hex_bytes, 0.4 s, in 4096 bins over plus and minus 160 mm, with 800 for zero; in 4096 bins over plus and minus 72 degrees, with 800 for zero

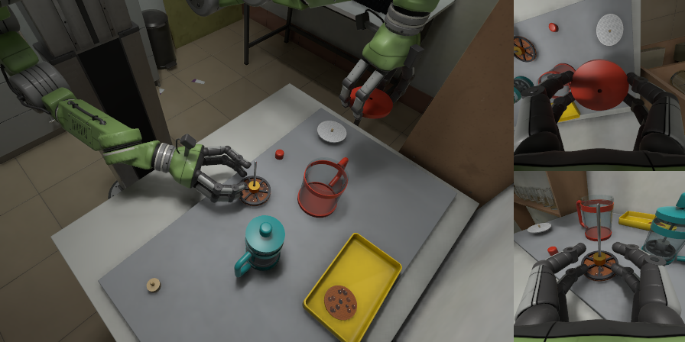R -16 533 364, 96 24 -13, -13 0 -99, 37, tips 18 -27 147, 18 27 147, -18 26 147, -18 -27 146. L 240 386 461, 0 100 0, 86 0 51, 74, tips 18 46 147, 18 -44 147, -18 -45 147, -18 46 147. Base. Camera 600, 3 81 59, 100 -4 0

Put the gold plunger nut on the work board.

82E7FC917800800800BB98008068008007E38038007F080380081180080080080080080080088E800800800800800800800800800800800800800800800
